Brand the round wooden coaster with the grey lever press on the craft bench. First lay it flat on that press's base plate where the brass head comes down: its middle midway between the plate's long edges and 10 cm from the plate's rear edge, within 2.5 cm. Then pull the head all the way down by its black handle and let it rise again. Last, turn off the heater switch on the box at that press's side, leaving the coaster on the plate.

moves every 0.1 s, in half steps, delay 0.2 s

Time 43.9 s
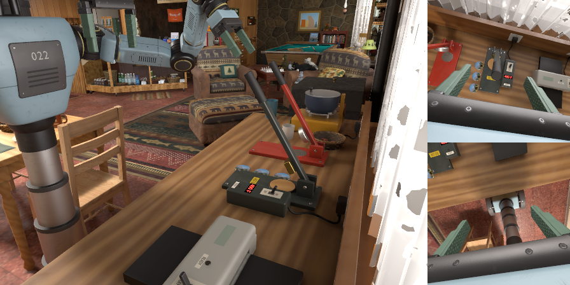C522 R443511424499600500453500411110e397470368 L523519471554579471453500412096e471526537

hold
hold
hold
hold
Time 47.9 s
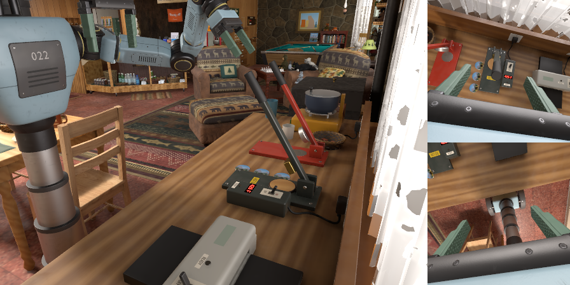C522 R443511424499600500453500411110e397470368 L523519471554579471453500412096e471526537

hold
hold
hold
hold
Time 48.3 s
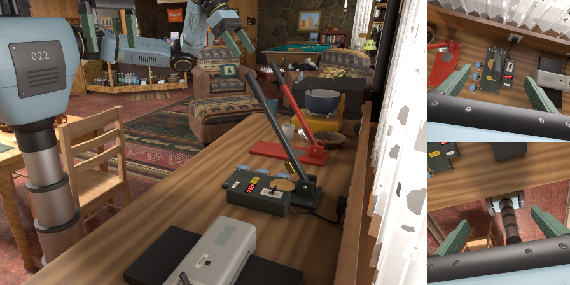C522 R443511424499600500454500411110e397470368 L523519471554579471453500412096e471526537

hold
hold
hold
hold
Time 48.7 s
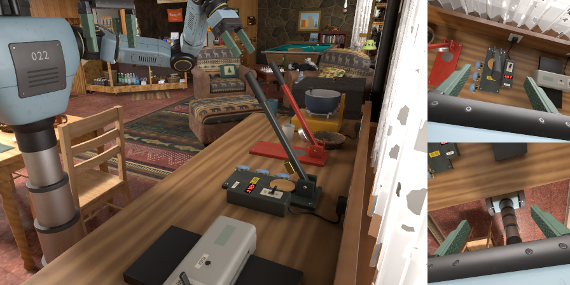C522 R443511424499600500453500411110e397470368 L523519471554579471453500412096e471526537

hold
hold
hold
hold
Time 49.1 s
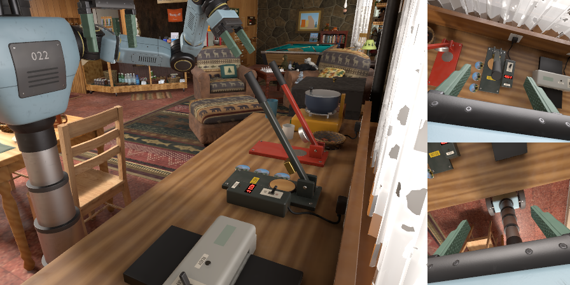C522 R443511424499600500453500411110e397470368 L523519471554579471453500412096e471526537

hold
hold
hold
hold
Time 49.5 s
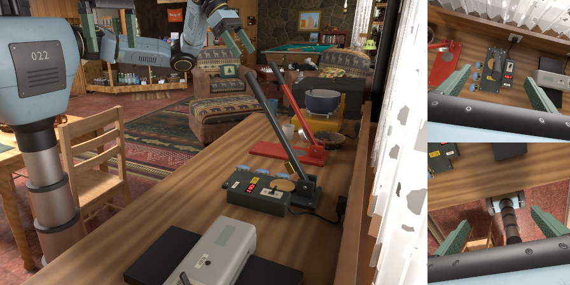C522 R443511424499600500453500411110e397470368 L523519471554579471453500412096e471526537

hold
hold
hold
hold
